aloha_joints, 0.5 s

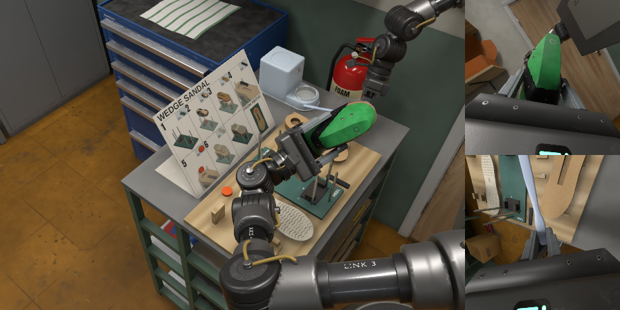R joints 98 62 -124 114 -41 8 -55, 448 -315 189, 5 45 -89, 26 -87 -42, 17. L joints 74 35 -105 98 27 59 -143, 427 27 410, -47 -83 28, -69 15 -71, 71. Torso joints 875. Base. Camera 251 726 1096, 36 -56 -74, -85 -53 0
[1.287, 0.616, -1.839, 1.717, 0.479, 1.037, -2.490, 0.65, 1.718, 1.074, -2.169, 1.985, -0.723, 0.143, -0.956, 0.15, 0.875, 0.000, 0.000, 0.000]

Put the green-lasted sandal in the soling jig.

[1.192, 0.667, -1.776, 1.712, 0.555, 1.056, -2.452, 0.57, 1.510, 1.116, -2.113, 1.885, -0.887, -0.083, -0.862, 0.00, 0.881, 0.000, 0.000, 0.000]
